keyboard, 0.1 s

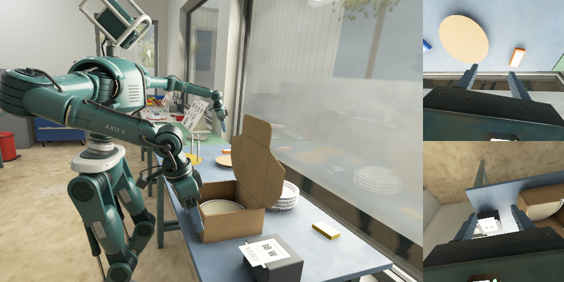R -26 349 552, 29 95 11, -37 0 93, 75. L 97 335 1522, 28 96 1, -4 0 100, 66. Base. Camera 527, 2 26 96, 100 -6 0

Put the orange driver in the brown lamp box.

B 5 10 0.4
